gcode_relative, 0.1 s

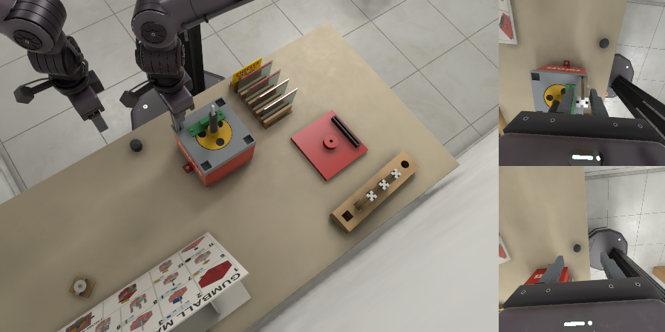R 357 -205 1002, 0 1 -100, -91 -42 -1, 70. L 378 -27 998, 0 0 -100, -91 -42 0, 30. Base. Camera 816 9 1783, -34 13 -93, 18 98 7

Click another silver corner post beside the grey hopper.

T2 G91 G1 X-0.2 Y0.1 Z3.7
